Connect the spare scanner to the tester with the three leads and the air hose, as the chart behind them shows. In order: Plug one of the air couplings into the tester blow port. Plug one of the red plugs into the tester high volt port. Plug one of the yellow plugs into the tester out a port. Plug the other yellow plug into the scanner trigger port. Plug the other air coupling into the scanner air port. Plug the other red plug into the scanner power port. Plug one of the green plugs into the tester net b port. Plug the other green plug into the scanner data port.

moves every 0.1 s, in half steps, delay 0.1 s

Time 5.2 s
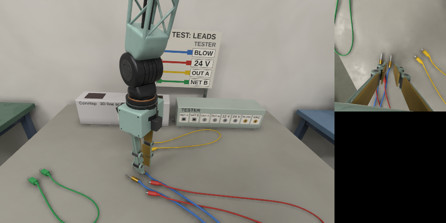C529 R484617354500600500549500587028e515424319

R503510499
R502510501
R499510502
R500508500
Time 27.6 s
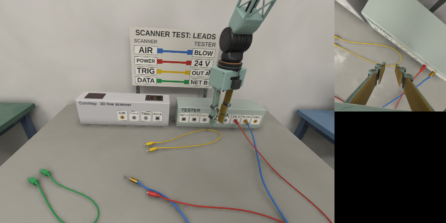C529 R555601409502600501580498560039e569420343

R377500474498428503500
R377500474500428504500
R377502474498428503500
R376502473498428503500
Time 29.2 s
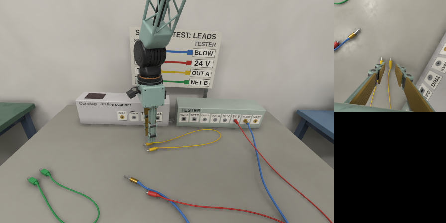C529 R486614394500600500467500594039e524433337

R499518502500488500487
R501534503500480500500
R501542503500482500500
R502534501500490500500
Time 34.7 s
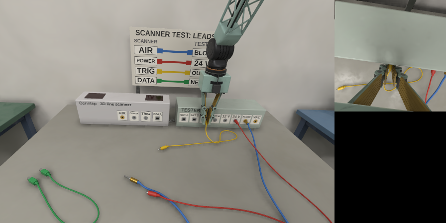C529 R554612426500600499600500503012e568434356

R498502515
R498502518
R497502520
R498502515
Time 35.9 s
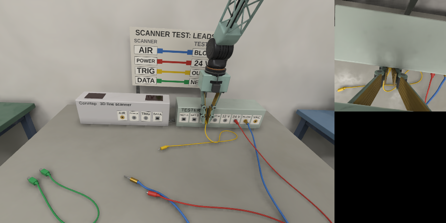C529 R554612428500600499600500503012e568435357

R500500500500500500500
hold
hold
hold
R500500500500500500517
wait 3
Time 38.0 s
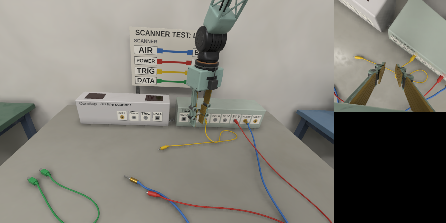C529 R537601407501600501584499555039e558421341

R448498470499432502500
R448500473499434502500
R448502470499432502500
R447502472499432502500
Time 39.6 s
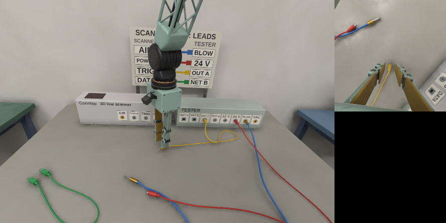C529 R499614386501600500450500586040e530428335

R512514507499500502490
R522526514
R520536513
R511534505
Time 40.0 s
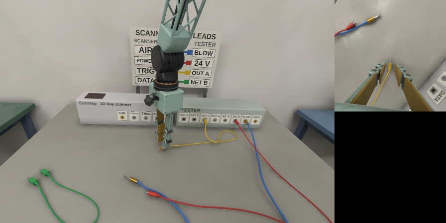C529 R502618388500600499450501586029e531431339

R503526502
R500512500
hold
R500500500503500499470
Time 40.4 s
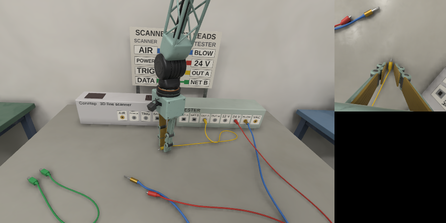C529 R503622389500600499450500586030e531434341

hold
hold
hold
hold
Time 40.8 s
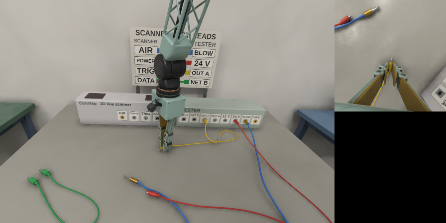C529 R503622389500600500450500586013e530433341

hold
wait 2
R500472500500504500500
R497444501500510500500
R491432504498534499500
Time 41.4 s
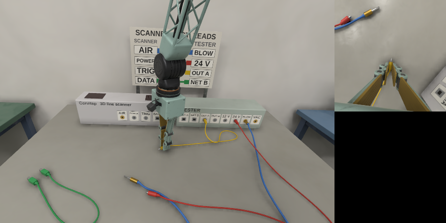C529 R503621389500600501451499587012e531432340

R482442510498558499500
R476454513497570501500
R470464514498572499500
R465478518500572500500
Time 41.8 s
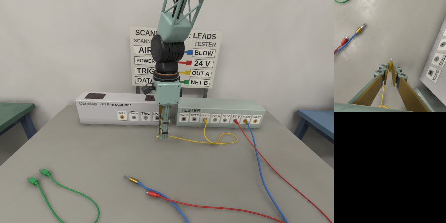C529 R499607390500600500486500599012e533425334

R462486519500572500500
R462492519502572501500
R462498519501572503500
R464502520501570503500
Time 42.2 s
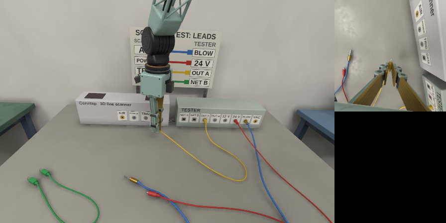C529 R492604394501600500539500592012e530426333

R466502521502570501500
R464504525502572501500
R464506527502572501500
R467512534502572501500
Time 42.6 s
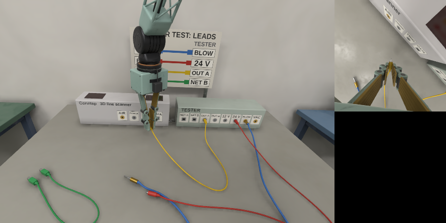C529 R483604400501600500585499553012e525432336

R471518543502568501500
R479528560501556503500
R490536574501542503500
R497528571502522504500
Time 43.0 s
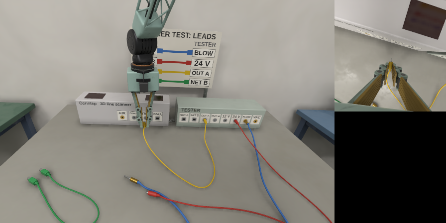C529 R478608408501600499599499513012e522439341

R499514556
R500502531506500501500
R501500510504500500500
hold
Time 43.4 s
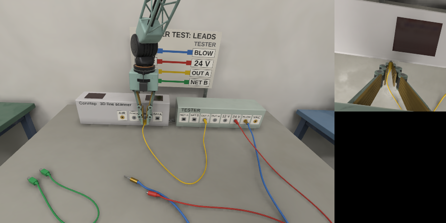C529 R477612420500600499600500503012e523447348

hold
hold
R499500502
R499500506
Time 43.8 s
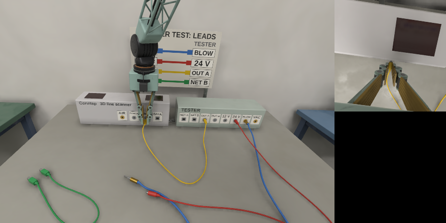C529 R477612420500600500600500503012e523446347

R499500509
R500498512
R500500512
R499500509
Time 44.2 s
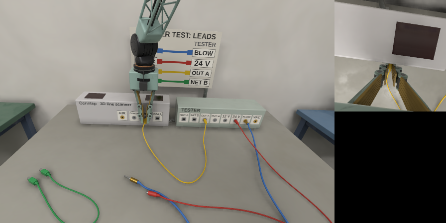C529 R477611422500600500600500503012e523447348

R499502509
R498500511
R499500513
R498500515
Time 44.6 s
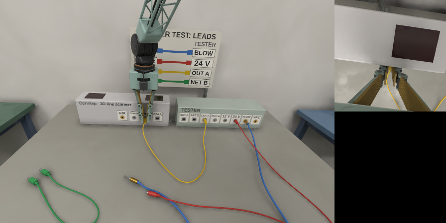C529 R477611424500600500600500502012e523448349

R499500513
R498500515
R498500518
R497500520
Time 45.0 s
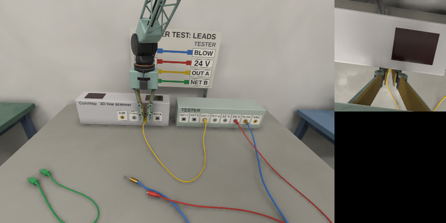C529 R477611425501600499600499502012e523450350

R498500515
hold
R499500509
R498500503
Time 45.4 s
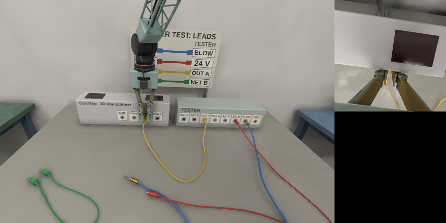C529 R477611426501600499600500502012e523450350

R499500502
hold
hold
R500500500
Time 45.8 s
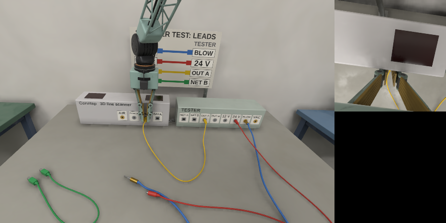C529 R477612426500600500600500503012e523449350

hold
hold
hold
hold
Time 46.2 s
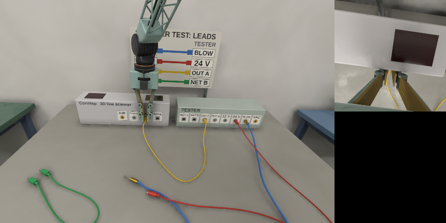C529 R477612426500600500600500503012e523449350

hold
hold
hold
R500500500500500500517
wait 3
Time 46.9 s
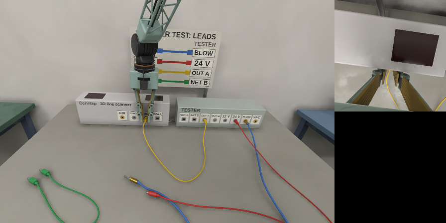C529 R477612426500600500600500503030e523449350

R501498498
R500478488
R500454474
R499448436500494500500
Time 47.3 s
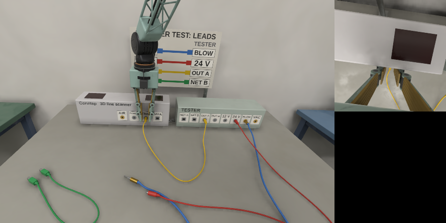C529 R477609424500600500600500503030e523448349

R499462403500486500510
R496480380498472499500
R495490375498456499500
R494498372497444498500
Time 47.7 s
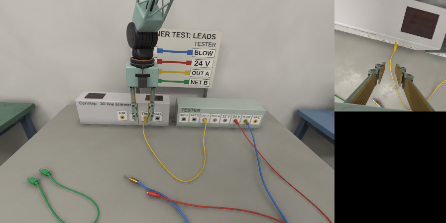C529 R477601400499600502597501523040e523430333

R494500372497438498500
R493500374495434497500
R493500374495432497500
R494502372495434497500
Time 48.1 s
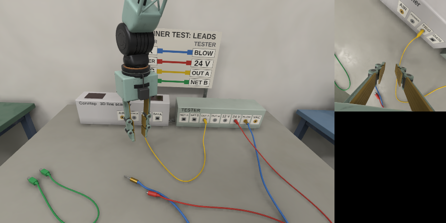C529 R475601372499600502576499565040e520420319

R495506375497440498500
R495528386496450500500
R497548406494462499500
R498560442494478499500
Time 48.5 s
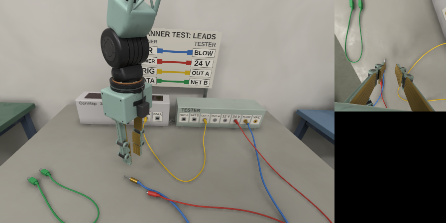C529 R474607349500600502546498589040e514417309

R498554473
R500532493
hold
hold
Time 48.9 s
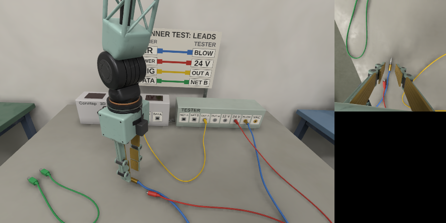C529 R474614345500600501543499590040e509422311

hold
R514516497500500500490
R527530491
R521538492
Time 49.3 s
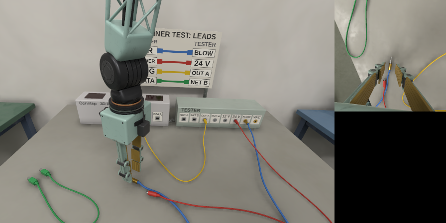C529 R476616344500600500543500590038e509422312

R510536495500498500500
R504526498
R500514500
hold
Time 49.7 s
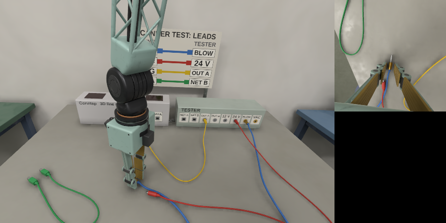C529 R478622344500600500542500591030e507427315

hold
hold
R500500500500500500470
hold
hold
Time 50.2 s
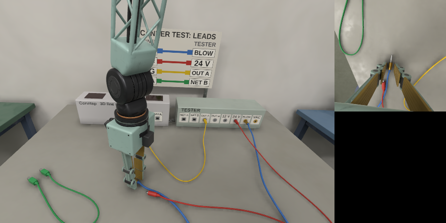C529 R478623344500600500542500591030e507427316

hold
hold
hold
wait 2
R496492518500506500500
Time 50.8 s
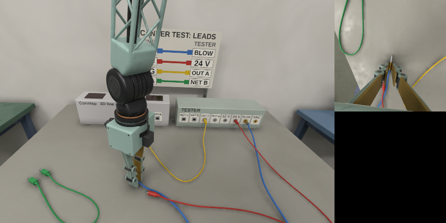C529 R478623344500600500542500591012e507427316

R488486542500512500500
R481488566498520499500
R473496582500532500500
R467496588502540501500
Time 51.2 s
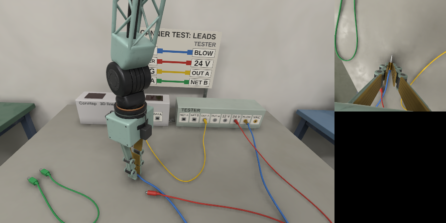C529 R476621351500600499550500586012e508428318

R464492586503544502500
R462490585504548500500
R459488583504550500500
R455484580503552502500
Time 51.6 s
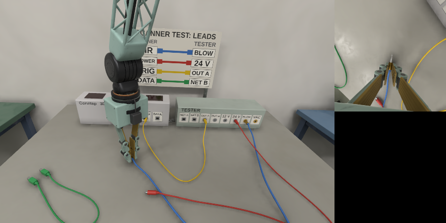C529 R468619370501600498576500565012e509434326

R454484579503552502500
R452482578503550502500
R451482576503546502500
R452484578503542502500
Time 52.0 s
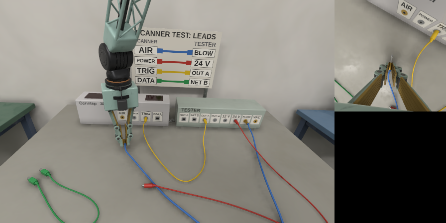C529 R458615387501600498595500532012e507441331

R457486582503536502500
R467490585503524502500
R478492582505514503500
R487498567505506503500
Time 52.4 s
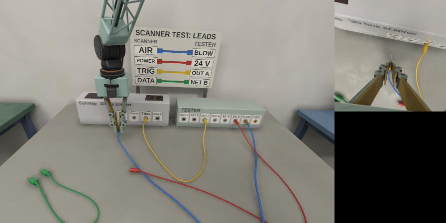C529 R449612407501600498600499505012e505452340

R494502548
R498502527503500502500
hold
hold
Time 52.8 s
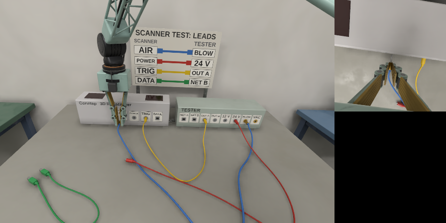C529 R448612416500600499600500503012e506456343

hold
hold
hold
hold
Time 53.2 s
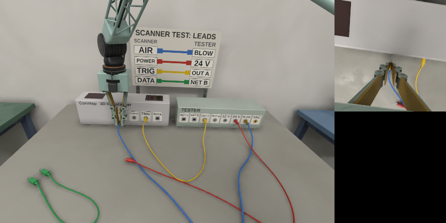C529 R448612416500600500600500503012e506455342

hold
R500500504
R498500508
R499500509
R501500510
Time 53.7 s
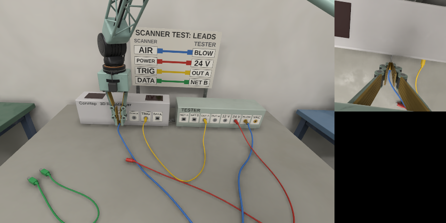C529 R447612417500600500600500503012e506457343

R500498512
R500498512
R500500512
R498500511
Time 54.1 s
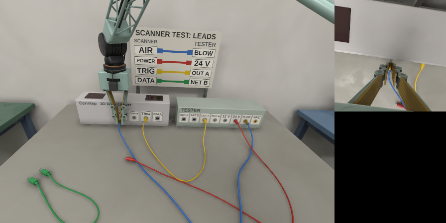C529 R447612419500600500600500503012e506458344

R499500509
R499500509
R499500513
R499500516
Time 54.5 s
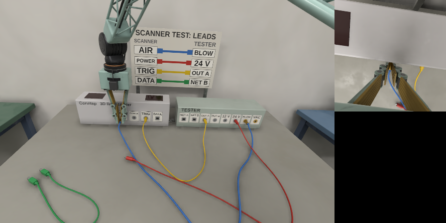C529 R447612421500600500600500503012e506459345

R498500518
R499500513
R498500515
R497500520
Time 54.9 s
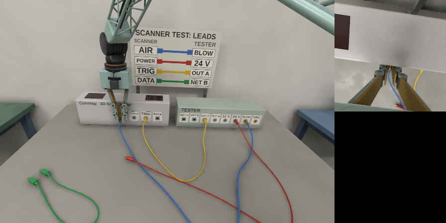C529 R447612422500600499600500503012e506460346

R497500524
R499500525
R498500522
R498500518
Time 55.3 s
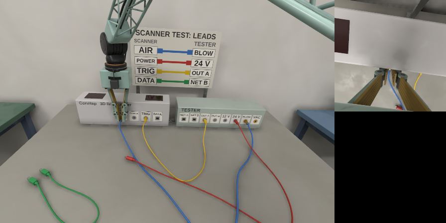C529 R447612425500600499600500503012e507463348

hold
R499500509
R500500504
R499500502
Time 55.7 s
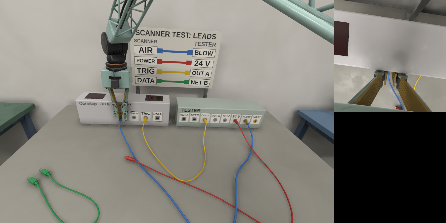C529 R447612425500600499600500503012e507463348

hold
hold
R500500500
hold
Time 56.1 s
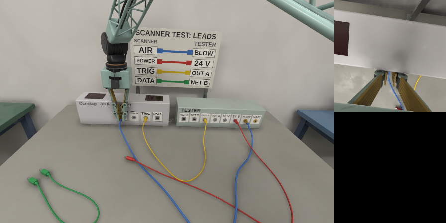C529 R447612425500600500600500503012e507462347

hold
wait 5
R500500500500500500517
hold
hold
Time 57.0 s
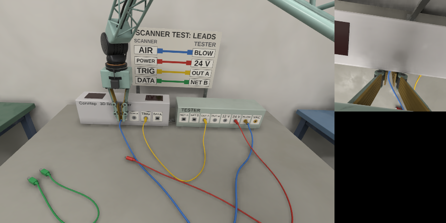C529 R447612425500600500600500503012e507462347

hold
hold
hold
R500498500
R499480490
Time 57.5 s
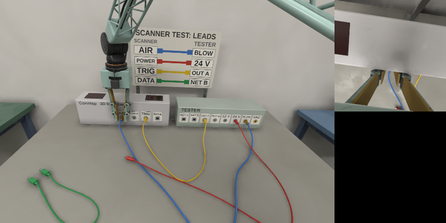C529 R447612425500600500600500503030e507462347

R500458477
R506448445500492500500
R511456413500482500510
R519472401498462499500
